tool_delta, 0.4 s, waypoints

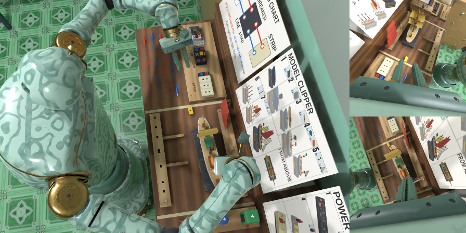R 142 928 220, 1 91 40, 100 -1 -2, 3. L 1 988 596, 26 75 -61, -92 1 -38, 24. Base. Camera 1225, -3 93 37, 100 3 0

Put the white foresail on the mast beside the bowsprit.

R493499507500500500497 L500500500 B500500500
